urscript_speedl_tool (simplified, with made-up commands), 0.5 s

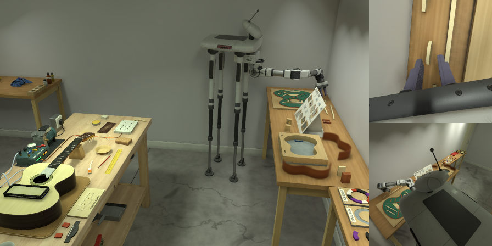R 1329 1193 3136, 21 88 -42, -98 16 -15, 27. Base. Camera 1256, 0 43 90, 100 1 0

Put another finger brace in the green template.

speedl(in_tool([0.002, -0.012, 0.075, 0.01, 0.00, -0.02]), a=5)
rq_move(193)
set_base([0.000, 0.000, 0.000])
